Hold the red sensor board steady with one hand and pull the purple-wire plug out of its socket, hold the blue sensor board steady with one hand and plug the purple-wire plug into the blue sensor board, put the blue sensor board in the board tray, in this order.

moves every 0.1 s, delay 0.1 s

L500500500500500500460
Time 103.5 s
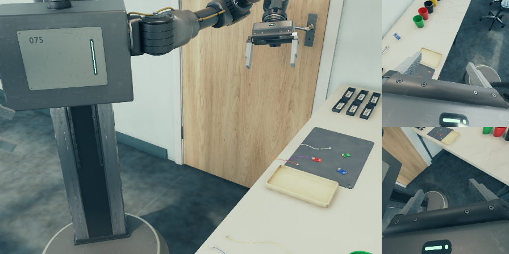C529 R411594411572559535539508408110e307573415 L550592497484566427408516535110e534574599

L503504500501497501460
L507510499504492503460
L512516498506488504460
L515519497508485505460
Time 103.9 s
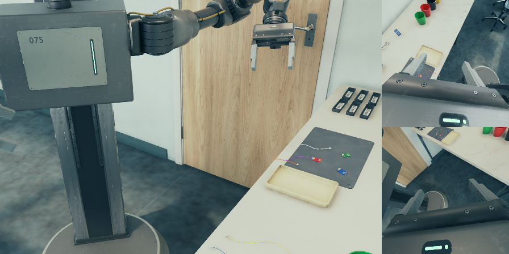C529 R411594411572559535539508408110e307573415 L553596496489569428404512527073e535573598

L516521497508484505461
L516522498509483505500
L516522498509483505500
L516522499509483506500
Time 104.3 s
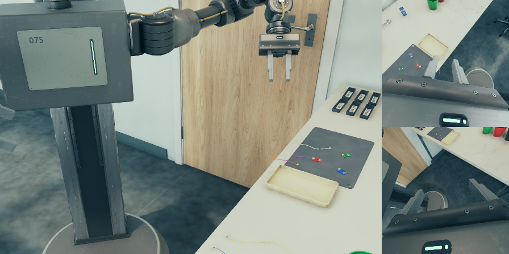C529 R411594411572559535539508408110e307573415 L559604496498576435400502505034e538570595

L516522498508483506500
L517522498509483505500
L516521498509483505500e511486485
L515521499509484505500e510483485
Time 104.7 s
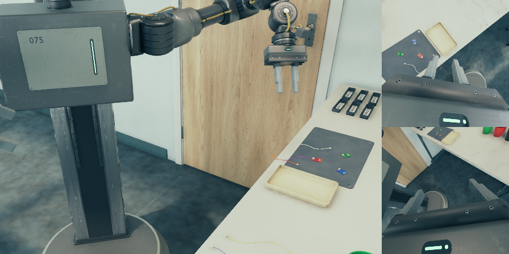C529 R411594411572559535539508408110e307573415 L566613495506584445402495482034e542567590

L515521499508484506500
L515521499508483506500
L515522498509483505500
L515522499509483505500e513488477
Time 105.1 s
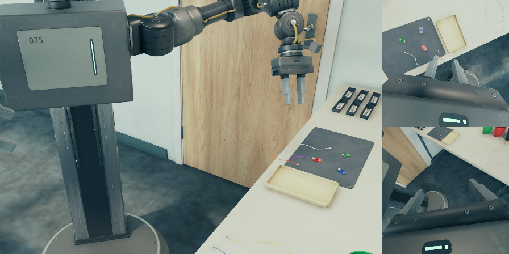C529 R411594411573559535539508408110e307573415 L571621495509589455408490462034e546564584

L515521499509484505500e513488476
L514521499509484505500e513490475
L514521499509483505500e514494472
L515521499508483506500e512493473
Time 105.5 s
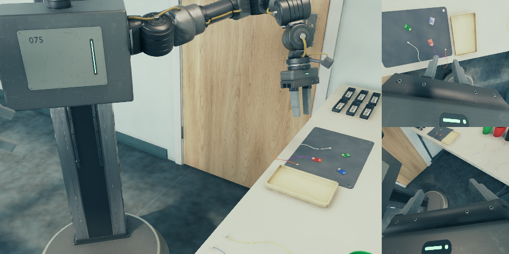C529 R411594411573559535539508408110e307573415 L577629494511595469420490441034e551560575

L515521498508483506500e512494472
L514521498508484505500e512497470
L513522499509483505500e513504469
L512522499509483505500e512507470
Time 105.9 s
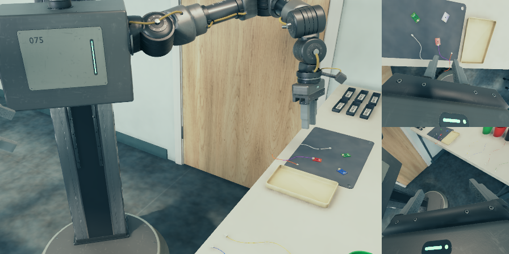C529 R411594411573559535539508408110e307573415 L584639494508598484439492421034e558558560

L512523499509484505500e512511469
L511524500508484505500e511515470
L508523500507486505500e509516474
L506519500506489504500e506512480
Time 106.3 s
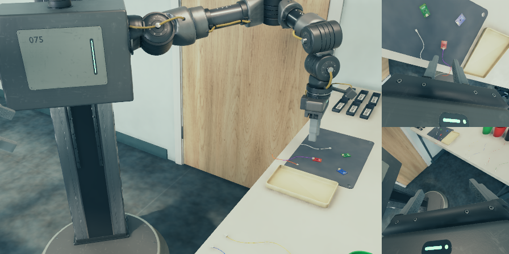C529 R411594411572559535539508408110e307573415 L588649493502600496459497409034e563564549

L504512500504493502500
L502506500
hold
hold
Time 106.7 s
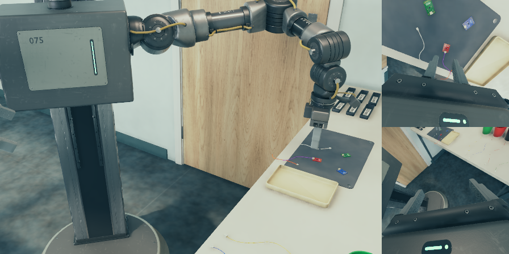C529 R411594411572559535539508408110e307573415 L589652493500600500465500407034e564566545

hold
L500501500500500500481
L502509499500501500500e501500495
L505518498e502504492
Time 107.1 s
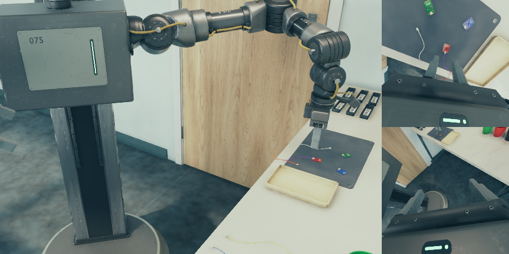C529 R411594411572559535539508408110e307573415 L589652493500600500464500407025e564566545

L507524498500502500500
L507523498
L504517498
L502511499
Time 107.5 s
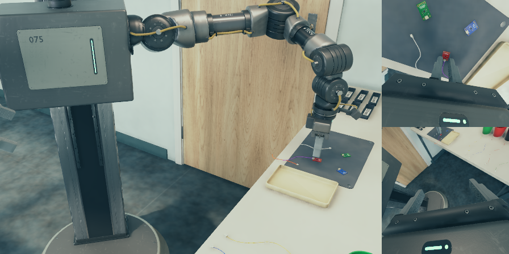C529 R411594411572559535539508408110e307573415 L592662493499600500462500407015e565571542

L500505500
L500502500
hold
hold
L500501500
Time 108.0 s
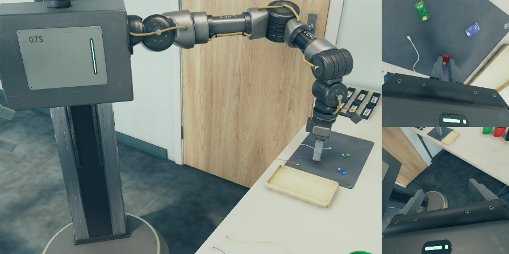C529 R411594411572559535539508408110e307573415 L592664492500600500462500407015e565572542

L500502500
L500503500
L500503500
L500503500
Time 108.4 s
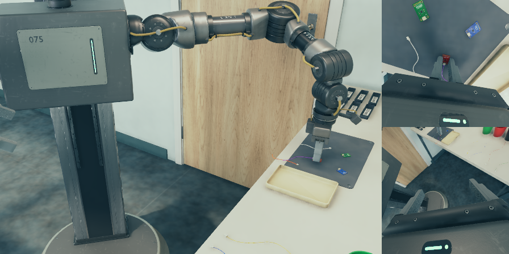C529 R411594411572559535539508408110e307573415 L592665492500600500462500407015e565573542

L500503501
L500503501
L500500500
hold
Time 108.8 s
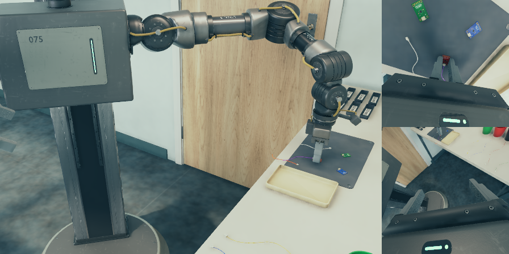C529 R410594411573559535539508408110e307573415 L592665492500600500462500407015e565573542

L500500500
hold
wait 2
L500500500500500500485
hold
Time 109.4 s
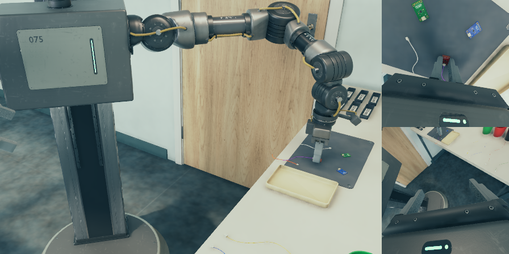C529 R411594411572559535539508408110e307573415 L592665492500600500462500407015e565573542

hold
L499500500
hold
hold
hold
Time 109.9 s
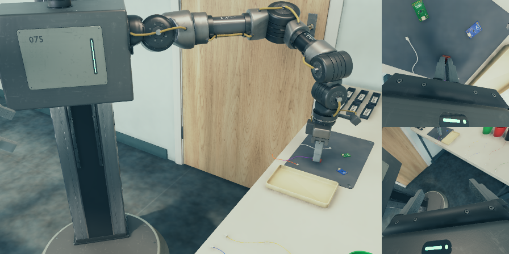C529 R411594411572559535539508408110e307573415 L592665492500600500462500407006e565573542

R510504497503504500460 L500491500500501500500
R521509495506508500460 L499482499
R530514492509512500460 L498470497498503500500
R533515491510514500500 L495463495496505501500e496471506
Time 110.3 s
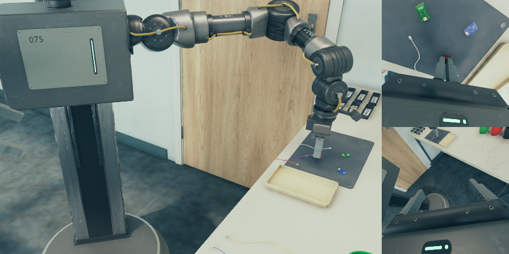C529 R418597409575557533530514406095e311577413 L592659492500600499461499408006e564569543

R535515491511515500460 L494456493495506502500e493458506
R536515491510515500460 L492453491495507502500e492459504
R536516490510515500464 L490454488494508502500e490460503
R536517489511515500500 L488459484494509502500e491468503
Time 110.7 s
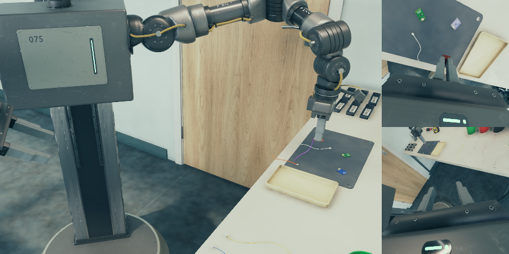C529 R432603406581553525511528405037e320584410 L589641488498600492452492413006e561553545

R537517490511515500500 L481471477493510503500e495483500
R536516489510516500500 L473483468492511503500e499496498
R536517490510516500500 L467494461492512503500e503507494
R536516489511515500500 L464498458491513503500
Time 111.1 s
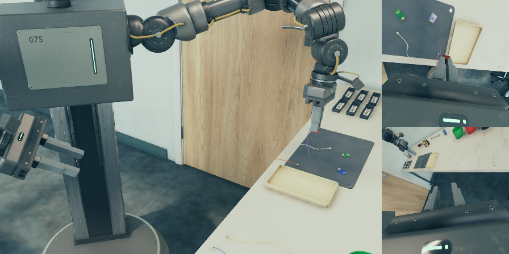C529 R446610402585550515491543410030e331592409 L579633476493598483440482422006e560550544

R536517490511515500500 L462500456491513503500
R536517489511515500500 L462500456491513503500
R535517490510516500500 L461500456491512503500
R536516489510516500500 L461500455490513503500
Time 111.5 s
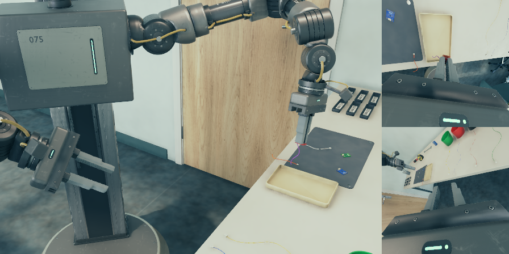C529 R461616398587549506474556421030e343598409 L564633459486595473428471437006e563554537

R535517490510515500500 L461500455490513503500
R535517490511515500500 L461499455490513503500
R535517490511515500500 L461499455490512503500
R535516489511515500500 L461499456490512503500
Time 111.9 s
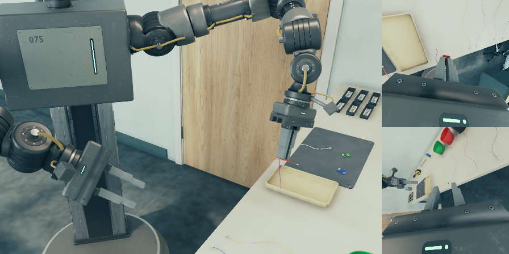C529 R473622395587549497461565435030e353601411 L551633443478591466420463452006e562551529

R535517490510515501500 L461499456490513503500
R534516492509514501500 L462499456491513503500
R533514499508511500500 L462499456491513503500
R530510505505506500500 L462499456490512503500
